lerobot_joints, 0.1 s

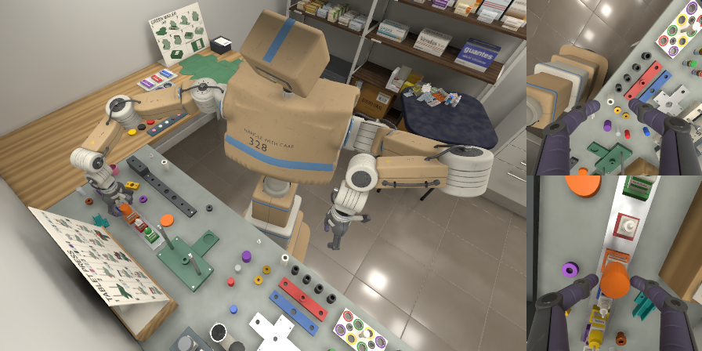R joints 70 67 -87 67 -73 -1 97, 346 -561 93, 0 1 -100, 99 -12 0, 42, tips 0 -29 146, 0 29 146. L joints 129 38 -113 136 -70 22 27, 286 244 301, 1 0 -100, 93 36 1, 37, tips 0 27 146, 0 -27 147. Torso joints 615. Base. Camera 697 133 1081, -58 -17 -80, -33 94 4
{"right_j1.pos": 69.9, "right_j2.pos": 66.5, "right_j3.pos": -86.6, "right_j4.pos": 67.0, "right_j5.pos": -72.8, "right_j6.pos": -1.1, "right_j7.pos": 96.7, "right_grip.pos": 33, "right_thumb_x.pos": 0.0, "right_thumb_y.pos": -29.3, "right_thumb_z.pos": 145.9, "right_index_x.pos": 0.0, "right_index_y.pos": 29.1, "right_index_z.pos": 146.4, "left_j1.pos": 129.3, "left_j2.pos": 37.6, "left_j3.pos": -113.0, "left_j4.pos": 135.5, "left_j5.pos": -69.9, "left_j6.pos": 22.3, "left_j7.pos": 26.9, "left_grip.pos": 30, "left_thumb_x.pos": 0.0, "left_thumb_y.pos": 27.2, "left_thumb_z.pos": 146.0, "left_index_x.pos": 0.0, "left_index_y.pos": -26.7, "left_index_z.pos": 146.7, "t1.pos": 614.6, "forward.pos": 0.0, "left.pos": 0.0, "turn_left.pos": 0.0}

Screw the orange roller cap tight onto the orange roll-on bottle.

{"right_j1.pos": 72.5, "right_j2.pos": 66.6, "right_j3.pos": -90.8, "right_j4.pos": 67.5, "right_j5.pos": -71.6, "right_j6.pos": 0.4, "right_j7.pos": 66.1, "right_grip.pos": 33, "right_thumb_x.pos": 0.0, "right_thumb_y.pos": -29.7, "right_thumb_z.pos": 145.9, "right_index_x.pos": 0.0, "right_index_y.pos": 29.7, "right_index_z.pos": 146.4, "left_j1.pos": 129.3, "left_j2.pos": 37.6, "left_j3.pos": -113.0, "left_j4.pos": 135.5, "left_j5.pos": -69.9, "left_j6.pos": 22.3, "left_j7.pos": 26.9, "left_grip.pos": 30, "left_thumb_x.pos": 0.0, "left_thumb_y.pos": 26.6, "left_thumb_z.pos": 145.9, "left_index_x.pos": 0.0, "left_index_y.pos": -26.7, "left_index_z.pos": 146.6, "t1.pos": 614.6, "forward.pos": 0.1, "left.pos": 0.1, "turn_left.pos": 0.0}
